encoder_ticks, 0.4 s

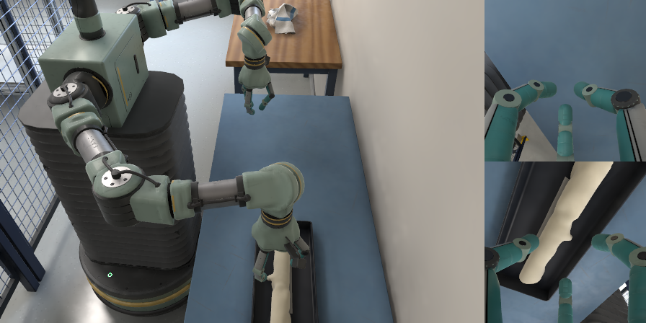R joints 99 56 -95 69 -124 114 -27, 550 -471 887, 0 0 -100, -100 -4 0, 70, tips 0 -43 147, 37 22 147, -37 22 147. L joints 99 25 -91 107 -118 110 59, 453 71 893, 0 0 -100, 98 21 0, 25, tips 0 20 147, 17 -10 146, -18 -10 146. Torso joints 248. Base. Camera 557 -966 1661, -10 71 -69, 99 12 -2
3175,2684,962,2834,634,3350,1739,70,0,-43,147,37,22,147,-37,22,147,3170,2332,1017,3267,709,3302,2714,25,0,20,147,17,-10,146,-18,-10,146,248,0,0,2048

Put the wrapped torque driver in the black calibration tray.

3324,2780,921,2998,598,3497,1723,70,0,-43,147,38,22,147,-37,22,147,3170,2332,1017,3267,709,3302,2714,25,0,21,146,18,-10,146,-18,-10,147,248,0,0,2048
